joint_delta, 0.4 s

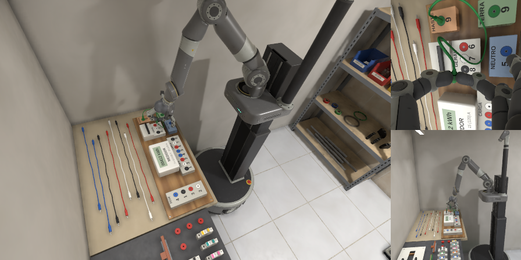R joints 23 38 9 128 68 -15 110, 524 -156 996, 28 -19 -94, -94 13 -31, 4, tips 0 -17 159, 30 95 176, 0 10 161, -30 95 176. Torso joints 962. Base. Camera 768 675 1952, -34 -55 -76, -91 41 11

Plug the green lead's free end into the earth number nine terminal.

R434542418505475318468496t500518489i500500500m500472479r500501500 B500500500
